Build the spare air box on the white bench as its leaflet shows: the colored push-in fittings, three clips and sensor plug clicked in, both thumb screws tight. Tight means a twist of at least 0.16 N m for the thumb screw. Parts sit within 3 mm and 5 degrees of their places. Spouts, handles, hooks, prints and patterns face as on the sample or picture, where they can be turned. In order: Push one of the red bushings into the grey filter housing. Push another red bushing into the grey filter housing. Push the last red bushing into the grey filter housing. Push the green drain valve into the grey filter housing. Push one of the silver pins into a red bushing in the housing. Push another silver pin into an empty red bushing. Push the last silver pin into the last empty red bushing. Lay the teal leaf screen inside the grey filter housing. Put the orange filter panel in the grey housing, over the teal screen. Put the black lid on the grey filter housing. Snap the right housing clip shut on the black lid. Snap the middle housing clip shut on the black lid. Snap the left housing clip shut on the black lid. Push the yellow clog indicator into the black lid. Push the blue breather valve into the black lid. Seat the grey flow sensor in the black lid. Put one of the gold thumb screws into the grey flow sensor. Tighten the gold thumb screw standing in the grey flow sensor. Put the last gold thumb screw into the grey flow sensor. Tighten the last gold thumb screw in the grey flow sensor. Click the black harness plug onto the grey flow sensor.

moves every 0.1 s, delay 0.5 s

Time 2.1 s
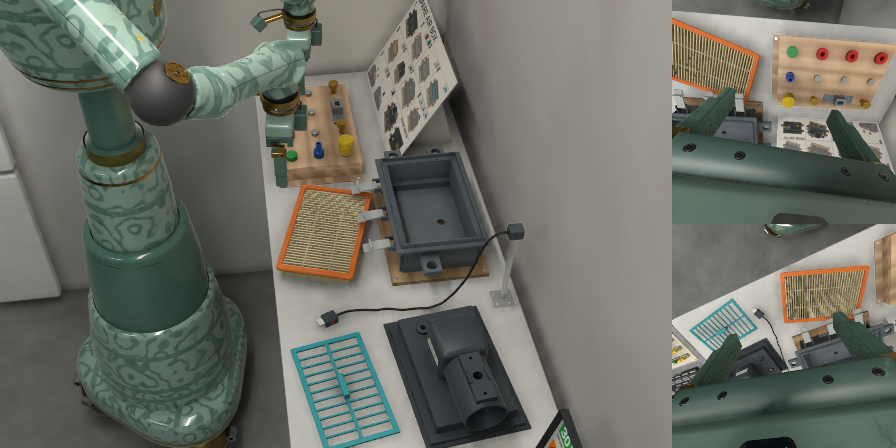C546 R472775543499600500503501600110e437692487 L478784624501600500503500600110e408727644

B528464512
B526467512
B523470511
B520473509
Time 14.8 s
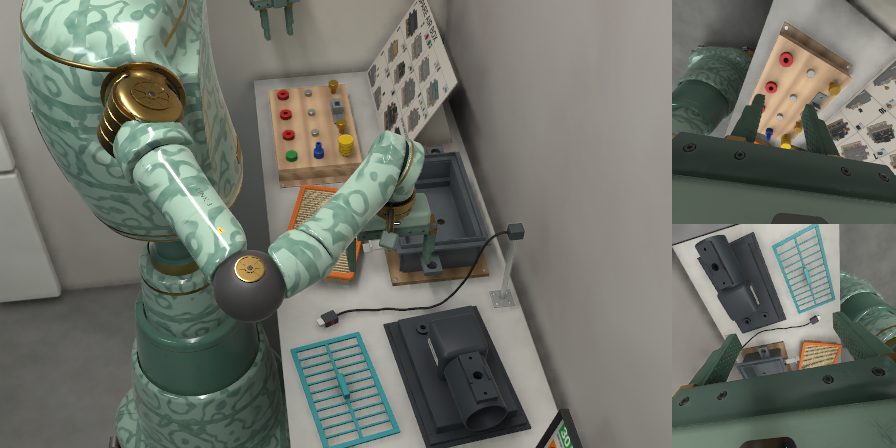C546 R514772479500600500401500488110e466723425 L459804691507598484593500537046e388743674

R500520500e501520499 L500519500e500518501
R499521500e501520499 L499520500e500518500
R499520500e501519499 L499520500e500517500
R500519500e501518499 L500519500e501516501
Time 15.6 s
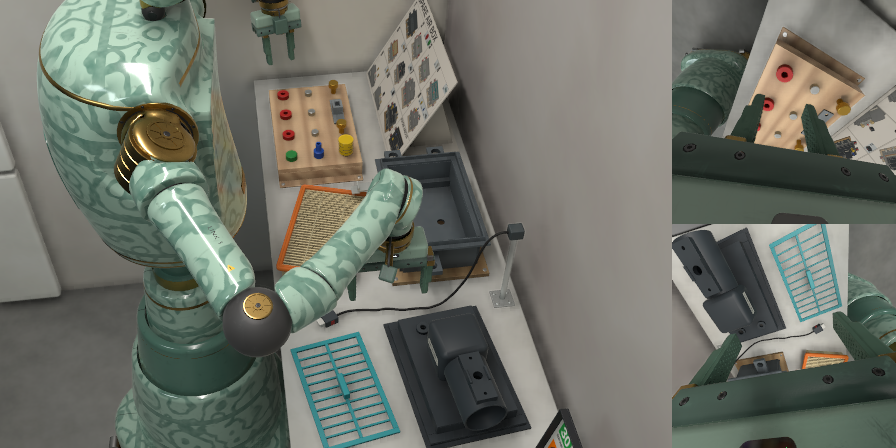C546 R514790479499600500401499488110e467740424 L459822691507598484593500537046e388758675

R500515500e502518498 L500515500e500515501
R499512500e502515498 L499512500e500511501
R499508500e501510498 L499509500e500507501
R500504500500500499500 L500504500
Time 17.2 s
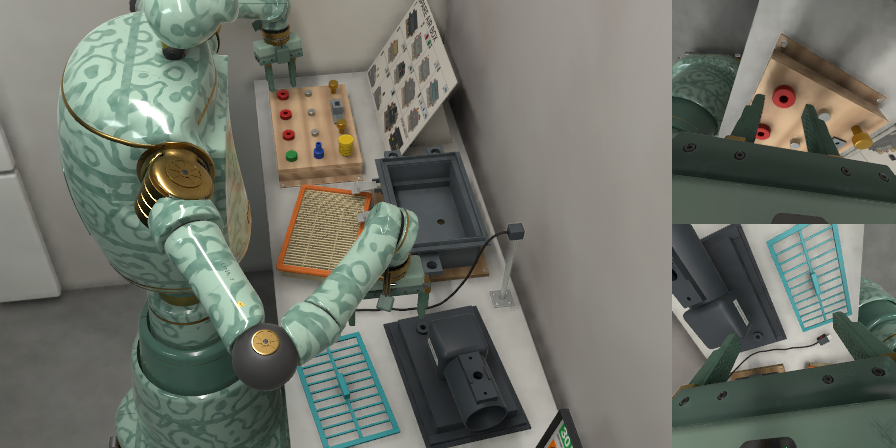C546 R514805479500600500401500488110e468754423 L460841689507599484593500537046e388772675

L499500500500500500460
L499500500500500500460
L500500500500500500463
hold
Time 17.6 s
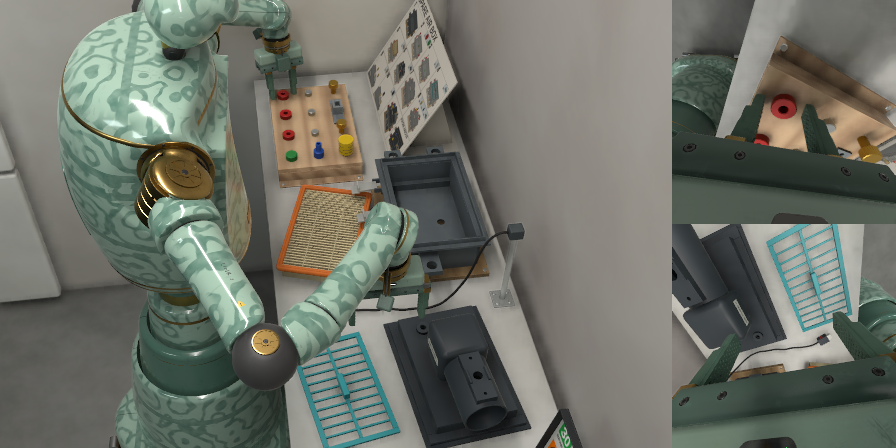C546 R514805479500600500401500488110e468754423 L460845689507599484593499537046e389773674

hold
hold
Le499505497
Le499516491
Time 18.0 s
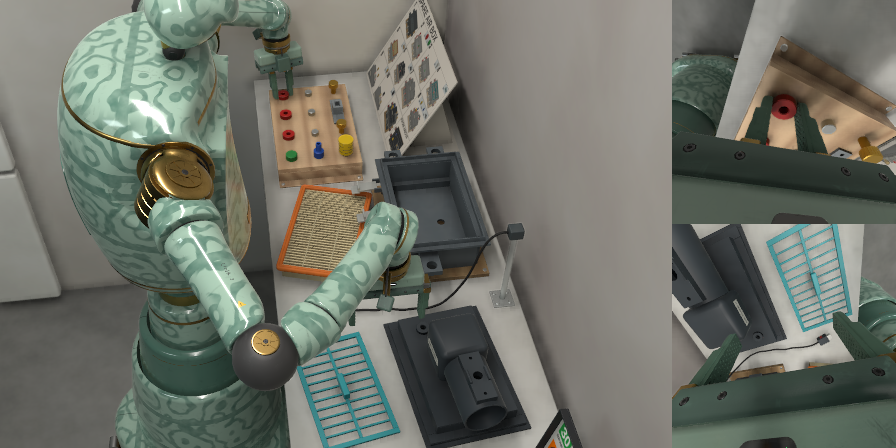C546 R514805479500600500401500488110e468754423 L460845689507599485593499537027e389773674

Le500526485
Le502528483
L500498499e502521486
L499494499e501509494
L500487499
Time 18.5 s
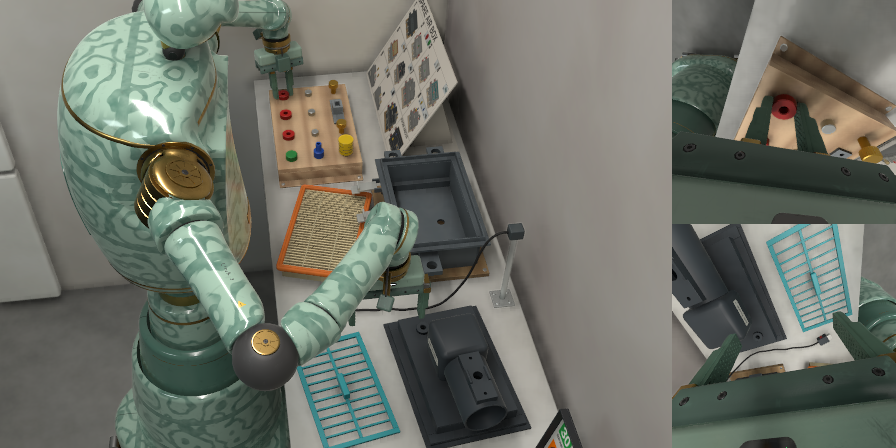C546 R514805479500600500401500488110e468754423 L460845689507599484593499537027e389776673

L501478498
L505473492
L510476481
L517482470500501500500
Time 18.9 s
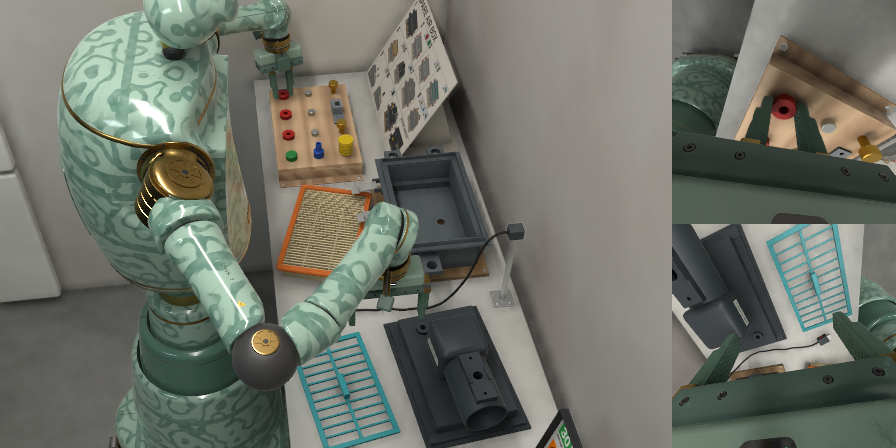C546 R514805479500600500401500488110e468754423 L460844689507599485593499537027e389784668

L523487460499502500500
L526490454499503500500e517494512
L527491452e523494513
L528491452499502499500e528492515
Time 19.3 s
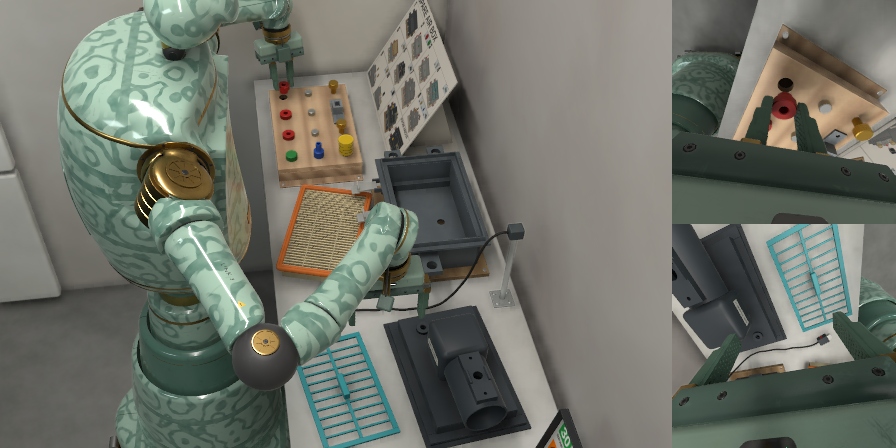C546 R514805479500600500401500488110e468754423 L462834685507599485593499537027e389779671

L528490452499503499500e534488517
L527490452499503499500e540485517
L526490453499503499500e544486514
L525491455
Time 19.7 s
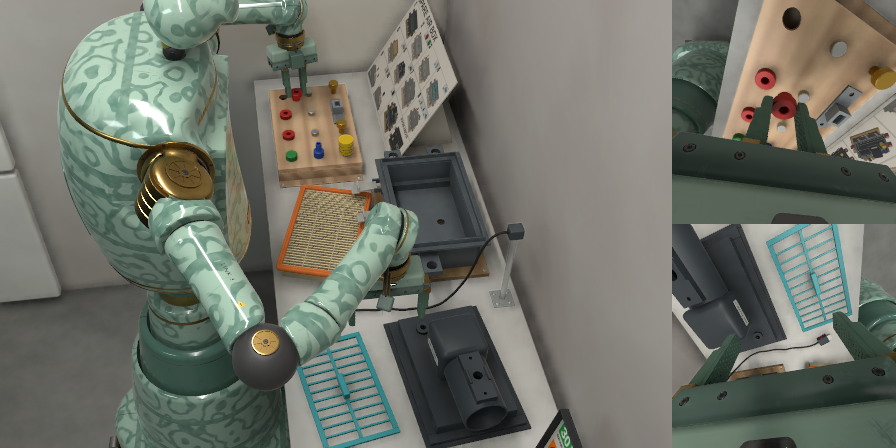C546 R514805479500600500401500488110e468754423 L472830667506599485594500535027e395776676

L524491457499502500500
L525491456499502500500
L526491454499503499500
L528492452500503499500e549533476
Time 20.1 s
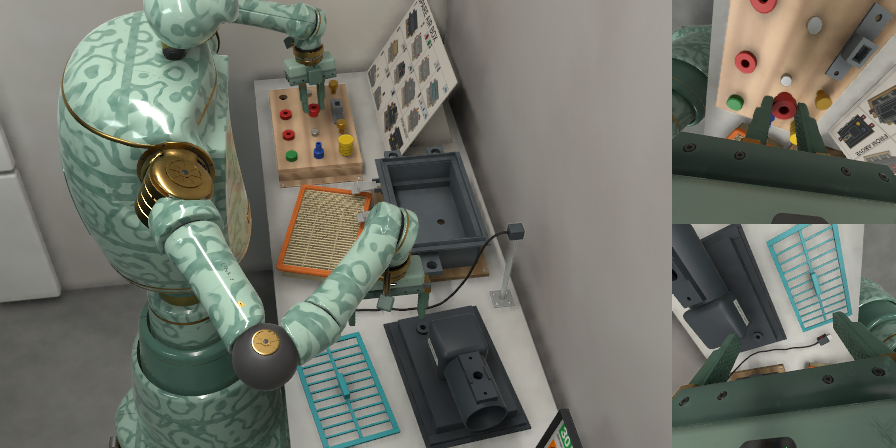C546 R514805479500600500401500488110e468754423 L483826645505599485595499530027e412770683

L527493452500502500500e550528472
L527493451500502500500e551522469
L527494451499503500500e548516467
L526496452499503499500e545512466
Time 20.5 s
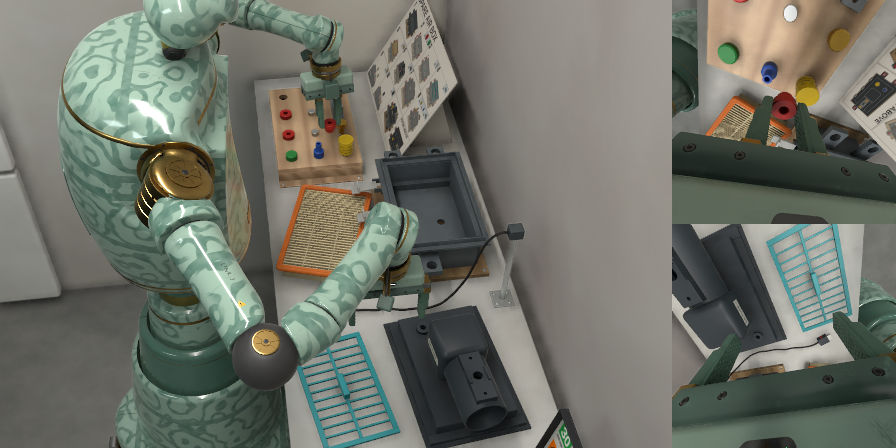C546 R514805479500600500401500488110e468754423 L492823629505599484596500528027e431777679

L526498452500502499500e542510463
L526499451500502499500e539508460
L526499451499502500500e535505458
L525499452499502500500e531503457
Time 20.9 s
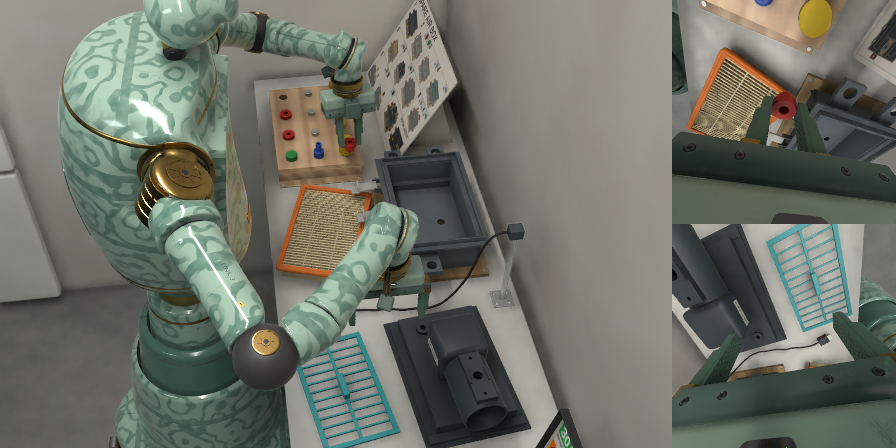C546 R514805479500600500401500488110e468754423 L503820609504599484597500524027e452787666

R499499500 L525500453500502499500e528502455
L526500452500502499500e525501453
L526500451499502499500e523499451
L526500451499502499500e520496450
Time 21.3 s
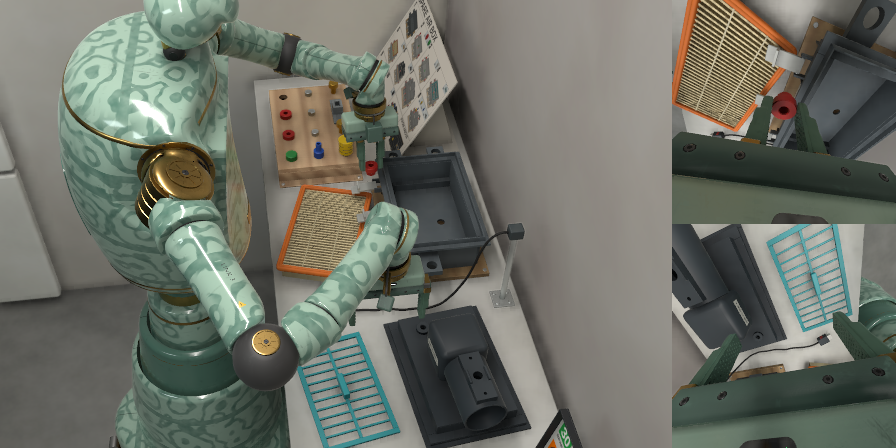C546 R514805479500600500401500488110e468754423 L514820588503599484598500521027e469790650

L526500453499502499500e516493449
L526500453499503500500e514490448
L526501453
L524503456499502499500
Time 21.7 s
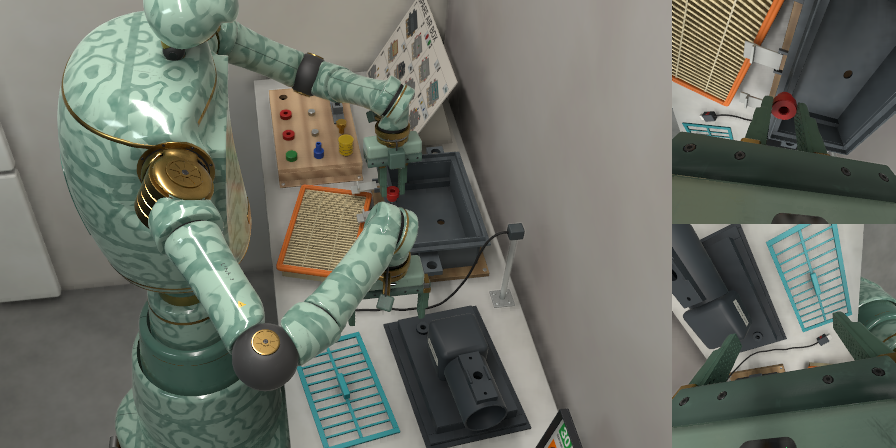C546 R514805479500600500401500488110e468754423 L525820568503599484598500518027e480789630

L518510467
L511516479499501499500
L505518491
L502516498
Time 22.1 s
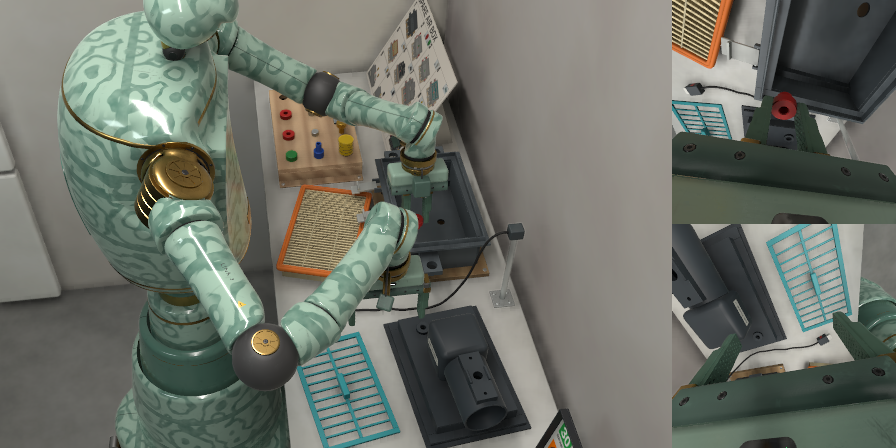C546 R514805479500600500401500488110e468754423 L536820548502599484599501514027e487784607

L500511501
hold
hold
hold
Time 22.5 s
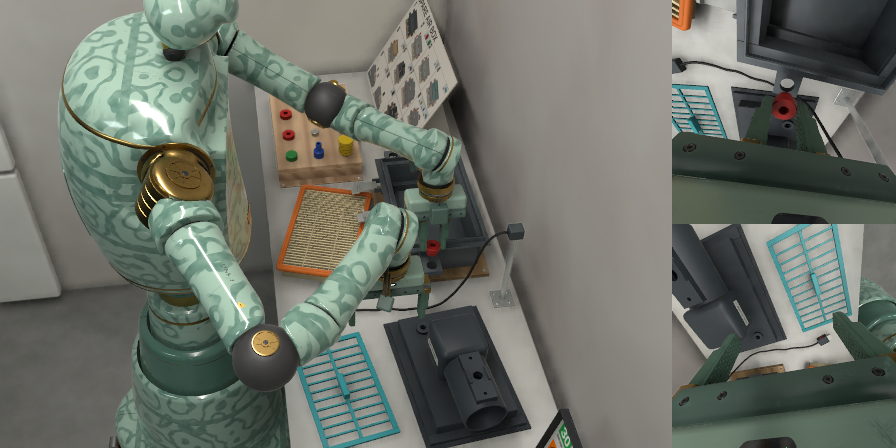C546 R514805479500600500401500488110e468754423 L541825537502599484599500513027e488780595

L500502501
L500505502
L500508502
L500510502
L499511501
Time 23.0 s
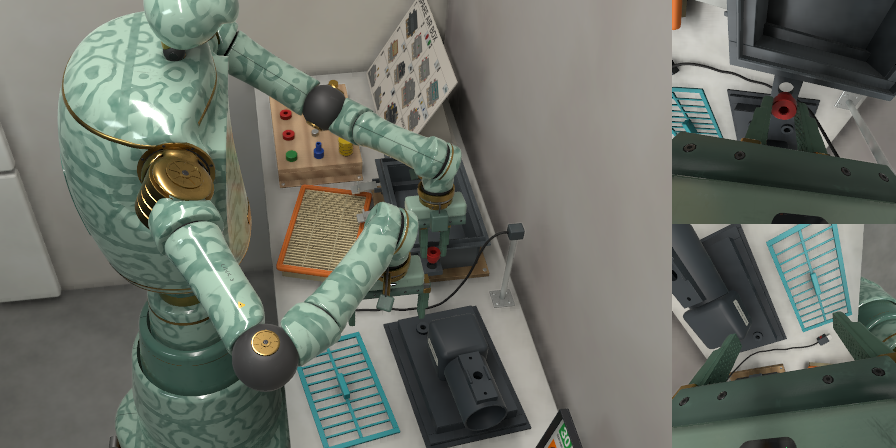C546 R514805479500600500401500488110e468754423 L541827538502599483599500513027e487781595

L499510500
L500508500
L500505500
hold
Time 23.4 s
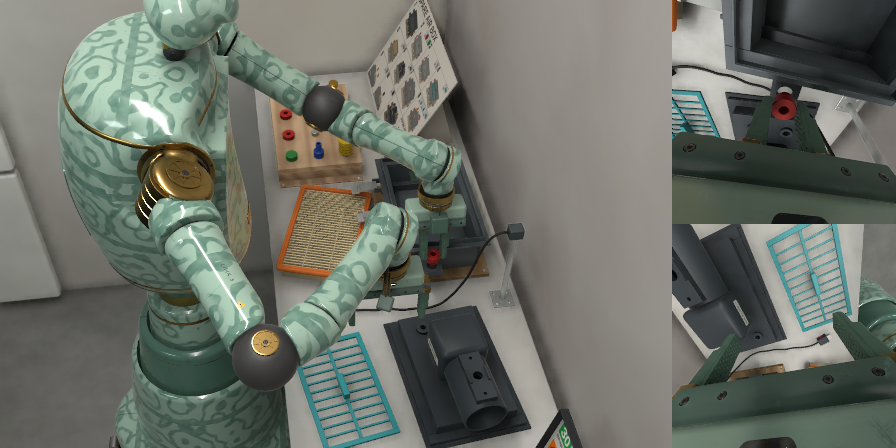C546 R514805479500600500401500488110e468754423 L542831538502599483599500513027e487782596

L499500501500500499500
hold
hold
L500505500
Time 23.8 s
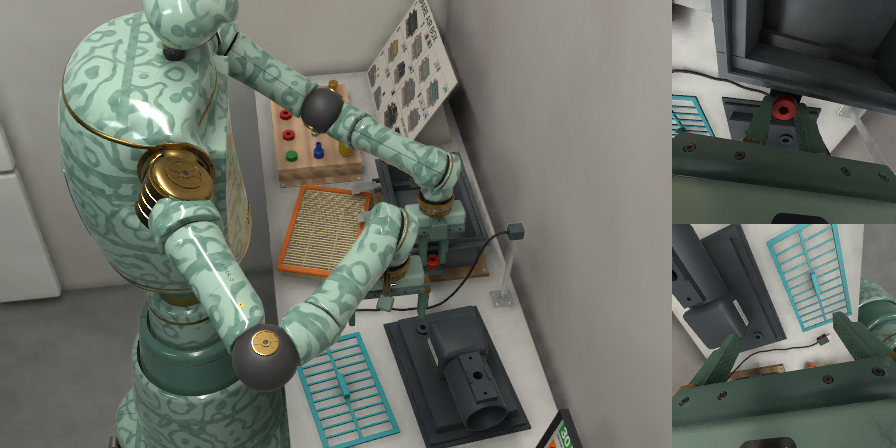C546 R514805479500600500401500488110e468754423 L542834538502599483599500513027e486783595

L500511500
L499515501
L499519501
L499520501
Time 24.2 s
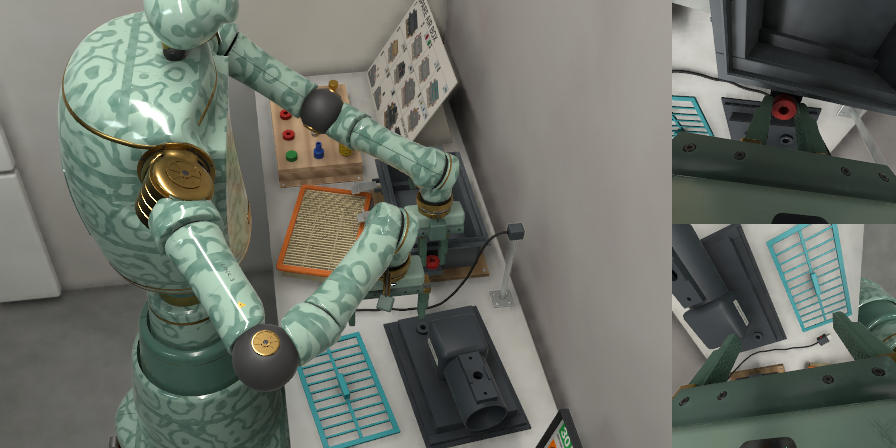C546 R514805479500600500401500488110e468754423 L541834538503598483599499513027e486783596

L499518501
L499513502
L499507502
L499501501
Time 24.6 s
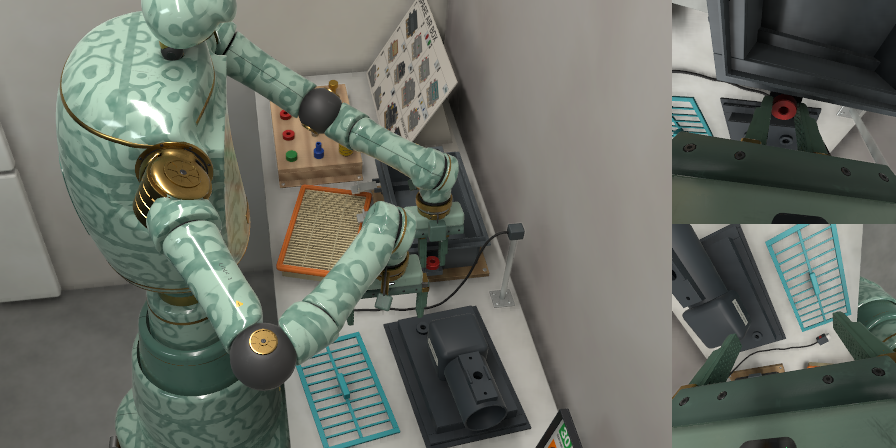C546 R513805479500600500401500488110e468754423 L542835538504598482599498513028e485783595

L499496501
L500495501
hold
hold
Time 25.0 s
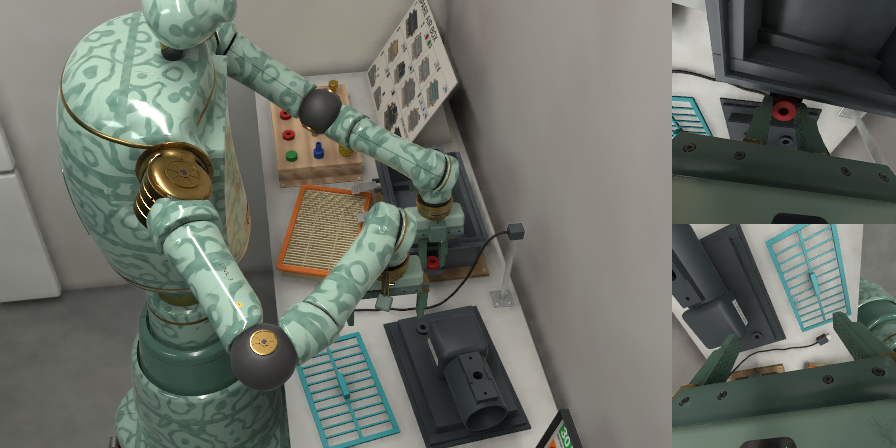C546 R513805479500600500401500488110e468755423 L542836538503598482599499513027e485784595

hold
L500495501500500500513
hold
hold
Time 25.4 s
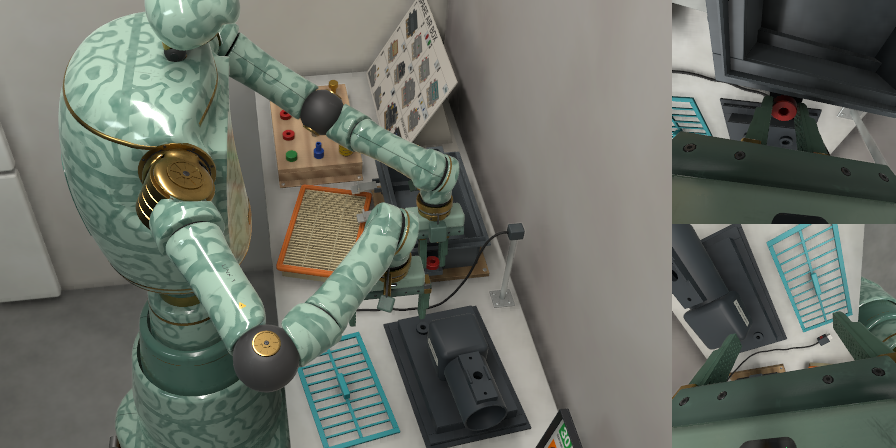C546 R514805479500600500401500488110e468754423 L542836538503598483599499513027e485784595

hold
hold
L499499500
hold
hold
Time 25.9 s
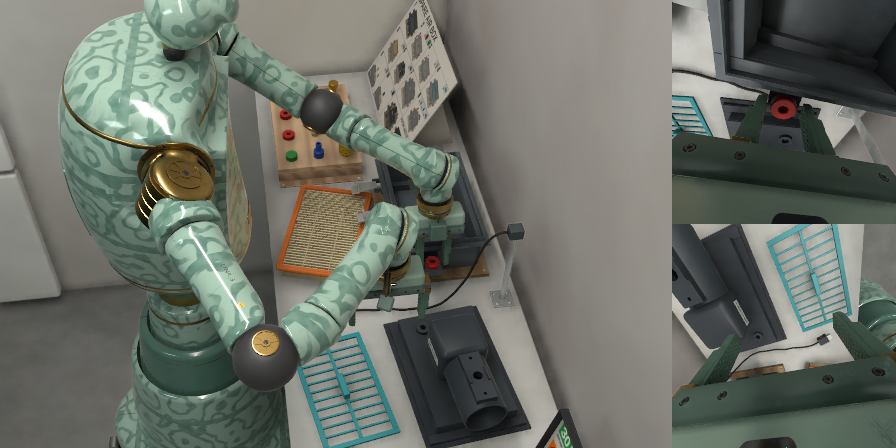C546 R514805479500600500401500488110e468754423 L542834538504598483599499513040e486783596

hold
L500494500
L499488501
L497480505
